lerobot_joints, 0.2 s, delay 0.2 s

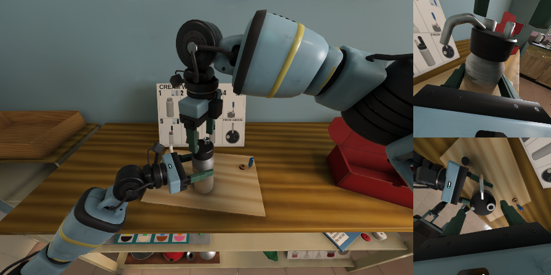R joints 135 9 -86 80 -72 99 12, 492 11 233, -1 1 -100, 88 -47 -1, 79. L joints 54 29 -35 121 -114 40 -18, 494 8 127, 41 -90 -14, -91 -42 0, 68. Torso joints 405. Base. Head 0 38. Camera 201 0 463, 79 0 -62, 0 -100 0
{"right_j1.pos": 135.2, "right_j2.pos": 8.6, "right_j3.pos": -86.4, "right_j4.pos": 80.1, "right_j5.pos": -72.3, "right_j6.pos": 98.6, "right_j7.pos": 11.5, "right_grip.pos": 72, "left_j1.pos": 53.7, "left_j2.pos": 29.2, "left_j3.pos": -35.2, "left_j4.pos": 120.7, "left_j5.pos": -113.7, "left_j6.pos": 39.9, "left_j7.pos": -18.3, "left_grip.pos": 61, "t1.pos": 405.0, "forward.pos": 0.0, "left.pos": 0.0, "turn_left.pos": 0.0, "pan.pos": -0.1, "tilt.pos": 38.0}

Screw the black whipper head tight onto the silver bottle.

{"right_j1.pos": 132.9, "right_j2.pos": 8.2, "right_j3.pos": -82.8, "right_j4.pos": 80.0, "right_j5.pos": -75.2, "right_j6.pos": 101.5, "right_j7.pos": -40.2, "right_grip.pos": 72, "left_j1.pos": 53.8, "left_j2.pos": 29.2, "left_j3.pos": -35.1, "left_j4.pos": 120.8, "left_j5.pos": -113.7, "left_j6.pos": 40.0, "left_j7.pos": -18.1, "left_grip.pos": 56, "t1.pos": 404.1, "forward.pos": 0.0, "left.pos": 0.0, "turn_left.pos": 0.0, "pan.pos": -0.1, "tilt.pos": 38.0}
